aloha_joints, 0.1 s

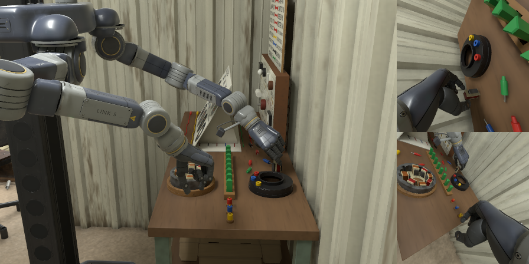R joints 84 90 -112 112 88 -33 -10, 416 -277 119, 0 0 -100, 82 58 0, 13, tips 15 27 124, 15 67 126, 6 43 74, -10 40 66, -21 39 60. L joints 26 62 -90 64 49 -31 -28, 665 70 49, 53 22 -82, -38 92 0, 17, tips 15 -25 124, 15 -69 126, 6 -44 75, -10 -40 66, -22 -39 59. Torso joints 559. Base. Camera 489 -1177 583, -6 94 -33, 100 6 -1
[0.450, 1.088, -1.567, 1.124, 0.851, -0.539, -0.496, 0.17, 0.015, -0.025, 0.124, 0.015, -0.069, 0.126, 0.006, -0.044, 0.075, -0.010, -0.040, 0.066, -0.022, -0.039, 0.059, 1.465, 1.573, -1.951, 1.954, 1.538, -0.575, -0.178, 0.14, 0.015, 0.027, 0.124, 0.015, 0.067, 0.126, 0.006, 0.043, 0.074, -0.010, 0.040, 0.066, -0.021, 0.039, 0.060, 0.559, 0.000, 0.000, 0.000]

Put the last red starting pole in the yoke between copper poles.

[0.448, 1.080, -1.569, 1.114, 0.848, -0.527, -0.501, 0.17, 0.015, -0.025, 0.124, 0.015, -0.069, 0.126, 0.006, -0.044, 0.075, -0.010, -0.040, 0.066, -0.021, -0.039, 0.059, 1.465, 1.574, -1.951, 1.954, 1.538, -0.575, -0.178, 0.13, 0.015, 0.027, 0.124, 0.015, 0.067, 0.125, 0.006, 0.043, 0.073, -0.010, 0.040, 0.066, -0.021, 0.039, 0.060, 0.559, 0.000, 0.000, 0.000]
